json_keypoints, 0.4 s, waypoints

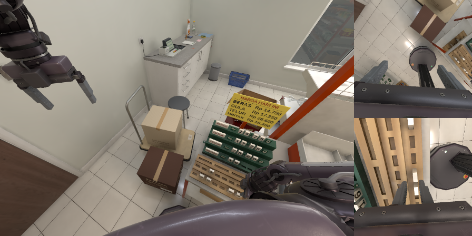R 172 -392 99, 0 0 -100, -76 65 0, 26. L 473 228 596, 0 0 -100, 0 -100 0, 110. Base. Head -14 48. Camera 129 -19 829, 65 -16 -74, -24 -97 0
{"right": {"points": [172.1, -392.7, 219.4, 189.4, -407.2, 99.4, 154.7, -377.3, 99.5]}, "left": {"points": [473.5, 227.7, 716.4, 473.3, 162.7, 596.4, 473.2, 292.7, 596.3]}, "base": [0.0, 0.0, 0.000], "head": [-0.239, 0.836]}

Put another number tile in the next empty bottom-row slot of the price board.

{"right": {"points": [166.7, -389.9, 164.8, 184.0, -404.4, 44.7, 149.3, -374.6, 44.8]}, "left": {"points": [474.7, 227.0, 716.0, 474.5, 162.0, 596.1, 474.3, 292.0, 596.0]}}
